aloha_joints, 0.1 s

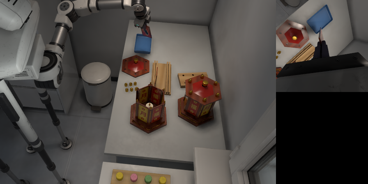R joints -81 111 81 89 94 89 21, 733 370 251, 23 38 -90, 47 77 44, 3. Torso joints 531. Base. Camera 564 -792 1102, 8 62 -78, 100 -9 3
[-1.409, 1.929, 1.409, 1.555, 1.640, 1.562, 0.375, 0.03, 0.531, 0.000, 0.000, 0.000]

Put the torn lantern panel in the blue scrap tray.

[-1.377, 1.909, 1.494, 1.454, 1.737, 1.520, 0.313, 0.00, 0.531, 0.000, 0.000, 0.000]
